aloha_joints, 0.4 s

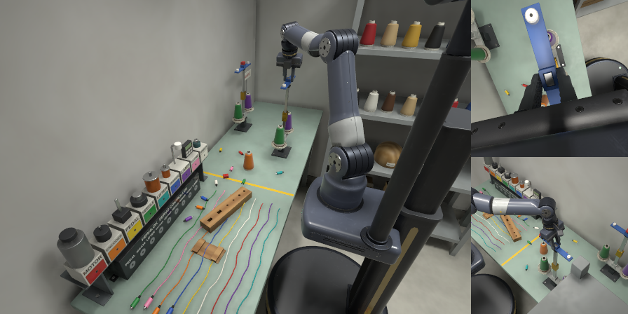R joints 51 34 52 -10 83 -141, 388 -456 431, 0 -26 -97, -100 -1 0, 25. Torso joints 517. Base. Camera 125 785 830, 34 -75 -57, -92 -40 -2
[0.883, 0.590, 0.905, -0.166, 1.443, -2.457, 0.23, 0.517, 0.000, 0.000, 0.000]

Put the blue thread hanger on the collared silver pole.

[0.881, 0.592, 0.939, -0.167, 1.407, -2.449, 0.36, 0.517, 0.000, 0.000, 0.000]
